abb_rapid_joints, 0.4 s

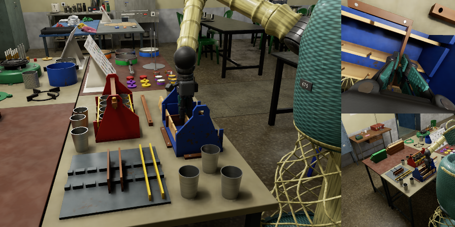R joints 130 49 34 131 96 57 67, 548 -244 865, -1 0 -100, 0 -100 0, 9. Torso joints 608. Base. Camera 808 785 1337, -17 -90 -41, -98 20 -1
MoveAbsJ [129.7,48.9,33.8,130.7,95.8,56.5,67.3], vmax, fine, tool0;
g_MoveTo 8.8;
Set_torso [607.9];
Set_base [0.0,0.0,0.0];

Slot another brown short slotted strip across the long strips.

MoveAbsJ [130.2,49.2,33.8,130.8,96.3,56.9,66.9], vmax, fine, tool0;
g_MoveTo 22.0;
Set_base [0.1,0.0,0.0];
